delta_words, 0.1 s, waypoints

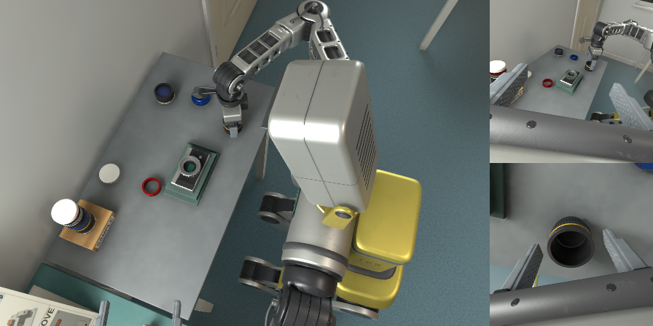R -45 974 536, 0 100 0, -12 0 99, 82. L -183 689 17, -2 21 98, 100 7 0, 110. Base. Camera 1737, -1 92 38, 100 1 0

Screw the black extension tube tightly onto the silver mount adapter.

R down 5 tipaway 0 L up 1 B499500500
